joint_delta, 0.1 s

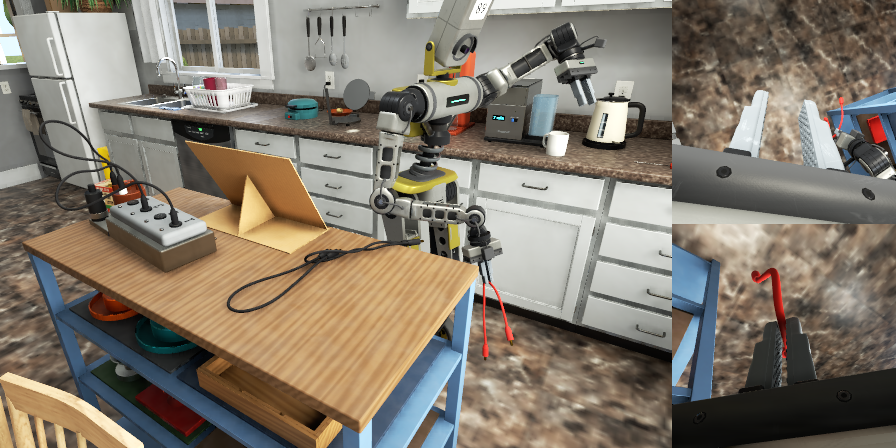R joints 1 17 -32 97 7 -73 59, 385 -141 725, 31 4 -95, 40 90 17, 7. L joints 134 45 -104 113 -82 74 54, 460 138 1251, 54 -13 -83, -24 -97 0, 29. Torso joints 481. Base. Camera 1032 -1242 1471, -72 56 -41, 62 78 -3

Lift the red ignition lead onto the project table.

R499500500501499500500493 B500500500
